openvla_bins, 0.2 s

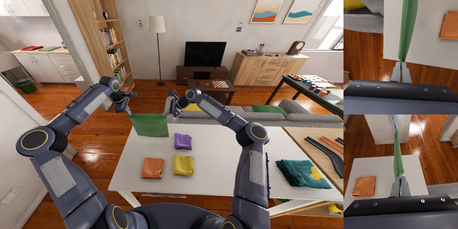R -46 -1 712, -70 45 55, 8 -72 68, 3. L -269 -10 717, 10 59 80, -3 81 -59, 3. Base. Camera 1595, 0 -75 -66

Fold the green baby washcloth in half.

128 128 128 128 128 128 6 128 128 128 128 128 128 0 128 128 128
